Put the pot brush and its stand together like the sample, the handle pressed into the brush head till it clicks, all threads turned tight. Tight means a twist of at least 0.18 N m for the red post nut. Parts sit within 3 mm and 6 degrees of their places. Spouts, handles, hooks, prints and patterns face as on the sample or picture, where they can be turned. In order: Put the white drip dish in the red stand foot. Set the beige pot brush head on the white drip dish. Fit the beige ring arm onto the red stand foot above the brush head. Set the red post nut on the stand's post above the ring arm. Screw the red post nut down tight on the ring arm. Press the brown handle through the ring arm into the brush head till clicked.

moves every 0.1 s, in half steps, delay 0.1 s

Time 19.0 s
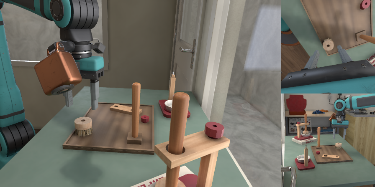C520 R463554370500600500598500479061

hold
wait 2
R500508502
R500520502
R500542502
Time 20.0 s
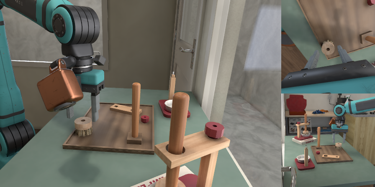C520 R463563370500600500598500479061

hold
R498502502
hold
hold
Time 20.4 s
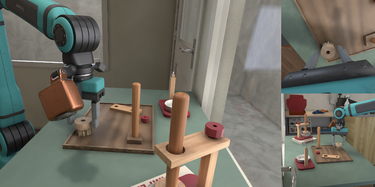C520 R463567370500600500598500479061

R498498500500500500479
hold
hold
R498498502500500500494
R498490502
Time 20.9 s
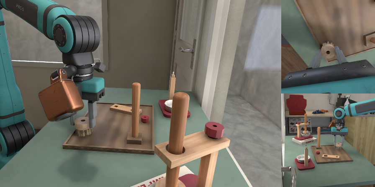C520 R463567370500600500598500479043

R500478502
R512458510
R531438522
R562424540500498500500
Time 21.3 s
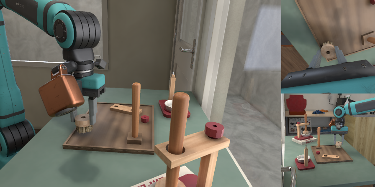C520 R464563371500600500598500479043

R594418557500496500500
R620424573500494500500
R635434582
R643444586502496500500
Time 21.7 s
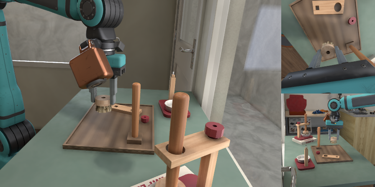C520 R479551379499600499598500481043

R647454589502496498500
R648468589502496498500
R650484591502494498500
R650502592502490500500
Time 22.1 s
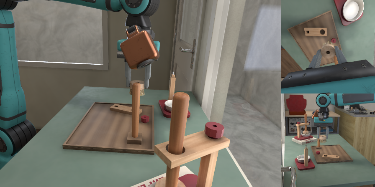C520 R502544393500600499599500483043

R649520591502486500500
R634536583502482500500
R610548570500482498500
R576552550500484498500
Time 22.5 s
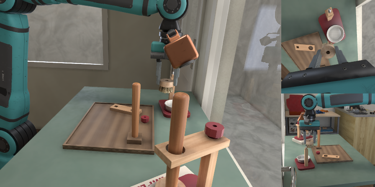C520 R525547406499600500600501491043

R542548529
R519536511
hold
hold
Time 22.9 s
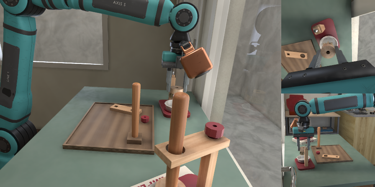C520 R532555411500600500600500496043

hold
hold
R498508500
R498518500
R500532500
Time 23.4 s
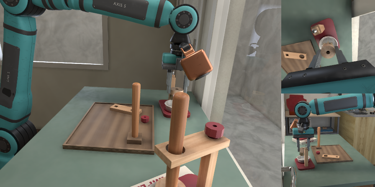C520 R532556411500600500600500496043

R500540500
R500538500
R498528500
R496516502
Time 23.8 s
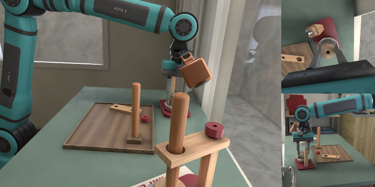C520 R533562411500600500600500496043

hold
hold
hold
R500500500500500500513
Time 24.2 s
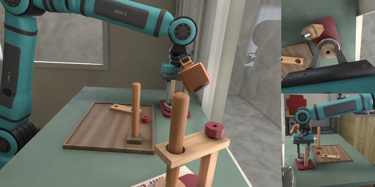C520 R532564411500600500600500496043

hold
hold
hold
R498494500
R498484500
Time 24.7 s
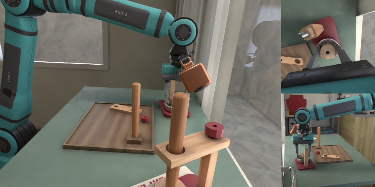C520 R533564411500600500600500496056

R496474500500498500500
R490460500500488500500
R478454499500476500500
R454458497500454500500
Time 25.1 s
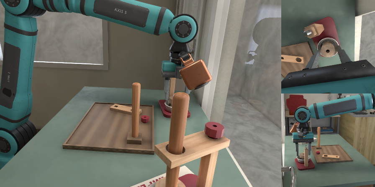C520 R532561411500600500600500497056

R428468493500436500494
R396480493500422500500
R372486491500414500500
R359492492500412500500
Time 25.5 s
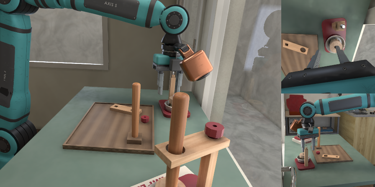C520 R523556410500600500596500527050

R359496492500410500500
R369502493500410500500
R382508492500412500500
R404516494500424500500
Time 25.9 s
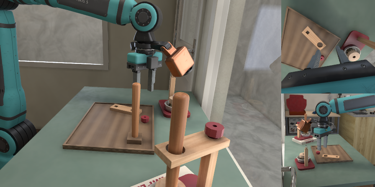C520 R502555408500600500573500569050

R427524496500440500500
R453530497500462500500
R475530500
R489520501500492500500
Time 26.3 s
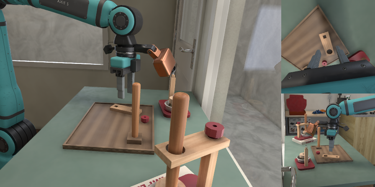C520 R489559408500600500543500590050

hold
hold
hold
hold
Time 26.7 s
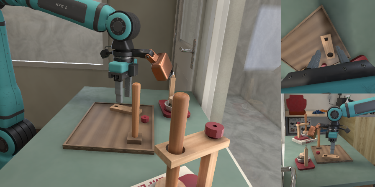C520 R487562408500600500539500592050

R500506500
R500518500
R500536500
R500550500
R498550501
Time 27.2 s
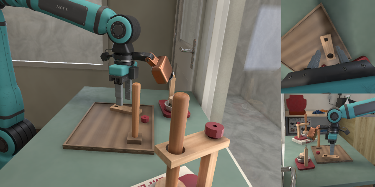C520 R488565407500600500539500592050

R498540501
R498522501
R498510501
hold
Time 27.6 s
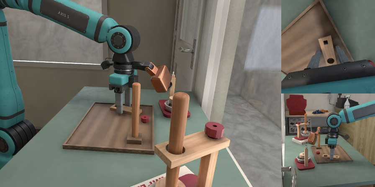C520 R488572407500600500539500592050

hold
hold
R498498501500500500480
hold
hold
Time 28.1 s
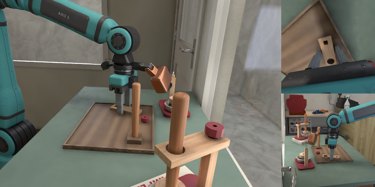C520 R488572407500600500539500592037

hold
R498496501
R498488501
R503474501500504500490
R518454501500514500500
R538436503500528500500
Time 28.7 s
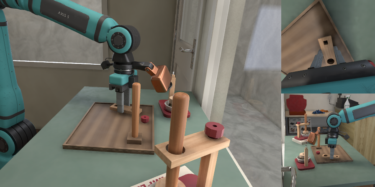C520 R488571407500600500540500592036

R568420509500548500500
R592410514500566500500
R609402524500578500500
R618402534500584500500
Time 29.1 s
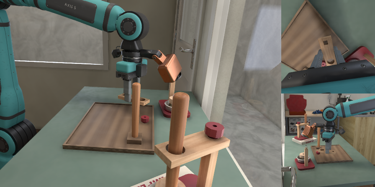C520 R496560408500600500558500581036

R622402543500586500500
R621408548500584500500
R614420547500578500500
R599434543500570500500
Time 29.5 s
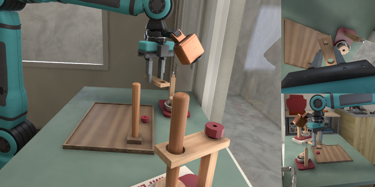C520 R515545414500600500588500547036

R577458535500558500500
R557480525501544498500
R532502515500528498500
R515516506
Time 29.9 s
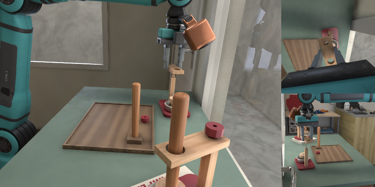C520 R529537420500600500599500514036

R504516502
hold
hold
hold
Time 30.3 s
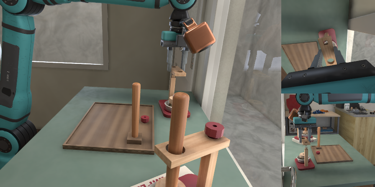C520 R532539421500600500600500507036

hold
R498500500
R498504502
R498508502
R498510502
R498512500
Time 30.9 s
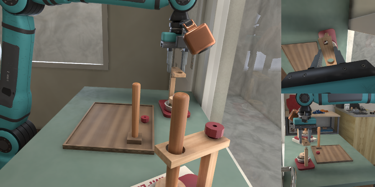C520 R532540421500600500600500507036

R498512500
R498512500
R498512500
R498512500
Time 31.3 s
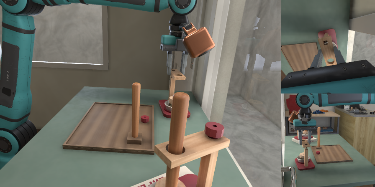C520 R532542421500600500600500507036

R498512500
R498512502
R498512500
R498508500
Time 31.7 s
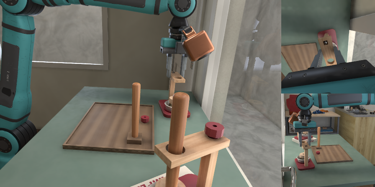C520 R532545421500600500600500507036

R498504500
hold
hold
R498500500500500502512
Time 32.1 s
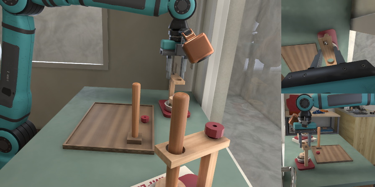C520 R532546421500600500600500507036

hold
hold
hold
R498490502
R498480502
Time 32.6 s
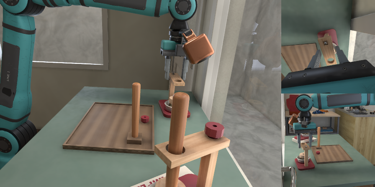C520 R532546421499600500600501507048

R492466495500492498500
R483452485500480498500
R465448467500460500500
R447454450500438500500
